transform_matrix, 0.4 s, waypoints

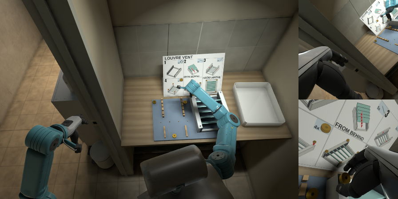R 584 -505 93, -1 0 -100, 49 -87 0, 34, tips 15 22 124, 21 71 125, 4 71 126. L 435 218 508, 0 0 -100, -82 57 0, 96, tips 15 12 123, 21 -106 124, 4 -106 125. Base. Camera 1 135 1216, 51 -26 -82, -51 -86 -4
right matrix: 0.873 0.489 -0.006 0.584 0.489 -0.873 0.001 -0.505 -0.005 -0.003 -1.000 0.093; gripper: 0.034; thumb: 0.015 0.022 0.124; index: 0.021 0.071 0.125; middle: 0.004 0.071 0.126
left matrix: -0.573 -0.819 -0.003 0.435 -0.819 0.573 -0.003 0.218 0.004 0.000 -1.000 0.508; gripper: 0.096; thumb: 0.015 0.012 0.123; index: 0.021 -0.106 0.124; middle: 0.004 -0.106 0.125
base: 0.000 0.000 0.000

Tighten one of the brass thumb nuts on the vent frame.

right matrix: 0.199 0.980 0.001 0.583 0.980 -0.199 0.006 -0.505 0.006 0.000 -1.000 0.094; gripper: 0.030; thumb: 0.015 0.024 0.124; index: 0.021 0.070 0.125; middle: 0.004 0.070 0.126
left matrix: -0.573 -0.820 -0.002 0.434 -0.820 0.573 -0.002 0.217 0.003 0.000 -1.000 0.509
